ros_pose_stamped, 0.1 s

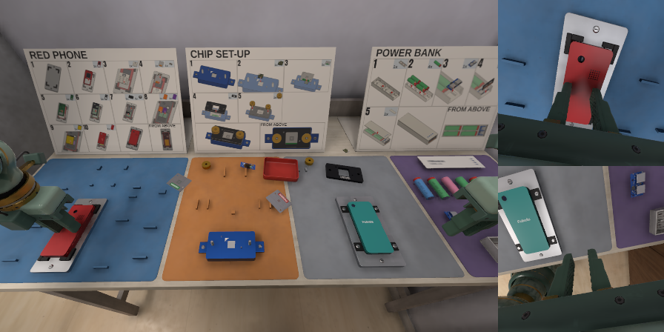R 331 -378 114, 1 1 -100, 2 -100 -1, 21. L 371 409 34, 0 0 -100, 1 -100 0, 28. Base. Head 0 48. Camera 172 -1 452, 67 0 -74, 0 -100 0
right_pose: {position: {x: 0.3307, y: -0.3777, z: 0.1140}, orientation: {x: -1.000, y: -0.008, z: -0.003, w: 0.003}}
right_gripper: {position: 0.0209}
left_pose: {position: {x: 0.3712, y: 0.4086, z: 0.0336}, orientation: {x: 1.000, y: 0.005, z: 0.001, w: 0.000}}
left_gripper: {position: 0.0276}
base: {forward: 0.0000, left: 0.0000, turn_left: 0.000}
head: {pan: 0.002, tilt: 0.832}

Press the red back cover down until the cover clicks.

right_pose: {position: {x: 0.3318, y: -0.3768, z: 0.1140}, orientation: {x: -1.000, y: -0.008, z: -0.002, w: 0.002}}
left_pose: {position: {x: 0.3705, y: 0.4086, z: 0.0226}, orientation: {x: 1.000, y: 0.005, z: -0.003, w: 0.002}}
base: {forward: 0.0000, left: -0.0001, turn_left: 0.000}
